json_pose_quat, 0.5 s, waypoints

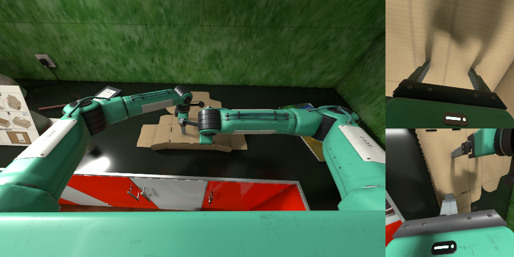R 514 -51 114, 41 1 -91, 91 -5 41, 0. L 656 44 15, 0 0 -100, -100 5 0, 100. Base. Head 0 52. Camera 129 1 654, 62 0 -79, -1 -100 0
{"right": {"position": [0.514, -0.051, 0.114], "rotation": [0.142, 0.706, 0.676, 0.155], "gripper": 0.000}, "left": {"position": [0.656, 0.044, 0.015], "rotation": [0.001, -0.688, 0.726, 0.001], "gripper": 0.100}, "base": [0.000, 0.000, 0.000], "head": [-0.005, 0.905]}

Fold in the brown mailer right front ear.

{"right": {"position": [0.450, -0.149, 0.117], "rotation": [-0.047, 0.721, 0.688, 0.070]}, "left": {"position": [0.655, 0.044, 0.006], "rotation": [0.003, -0.687, 0.726, 0.002], "gripper": 0.101}}
